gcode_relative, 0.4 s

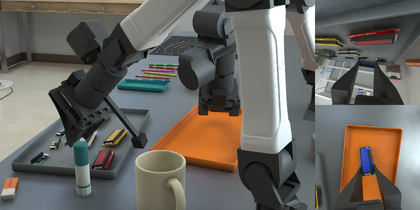R 268 -36 62, 12 -35 -93, -94 -34 0, 35. L 474 225 47, 69 -10 -72, 13 99 -1, 41. Camera -25 872 401, 42 -85 -33, -90 -44 -1

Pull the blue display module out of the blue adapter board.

T1 G91 G1 X-0.5 Y-0.4 Z-1.2 A-0.3 B0.2 C0.1 S24.9
T2 G91 G1 X2.3 Y0.4 Z-1.7 A-0.2 B-0.3 C0.1 S30.8
